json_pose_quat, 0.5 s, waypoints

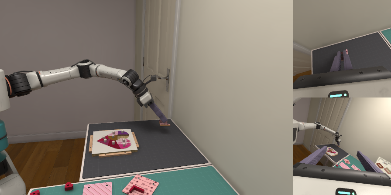R 403 -157 319, 30 95 -7, 92 -27 27, 128. L 638 572 79, 53 35 -77, 56 -83 0, 11. Base. Camera 974 -218 435, -46 84 -28, 87 49 3
{"right": {"position": [0.403, -0.157, 0.319], "rotation": [0.324, -0.524, -0.510, -0.601], "gripper": 0.128}, "left": {"position": [0.638, 0.572, 0.079], "rotation": [0.097, -0.901, -0.275, -0.322], "gripper": 0.011}, "base": [0.000, 0.000, 0.000]}

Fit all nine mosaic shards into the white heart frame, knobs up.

{"left": {"position": [0.581, 0.507, 0.086], "rotation": [-0.005, -0.942, 0.008, -0.337], "gripper": 0.000}}
